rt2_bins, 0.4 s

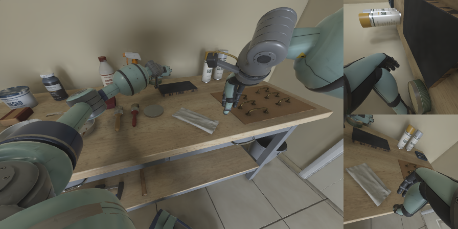R 490 50 144, 0 0 -100, 99 17 0, 27, tips 15 25 124, 21 68 125, 4 68 125, -12 68 122. L 774 501 75, 45 74 -51, -87 49 -6, 96, tips 15 19 119, 21 -111 121, 4 -112 122, -12 -114 118. Camera 122 43 364, 69 39 -61, 49 -87 -1

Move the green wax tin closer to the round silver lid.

0 128 128 128 128 128 128 182 128 128 128 128 128 128 128 128 128 128 128 128 130 128 127 128 128 128 0 128 132 127 128 124 126 128 125 127 128 128 128
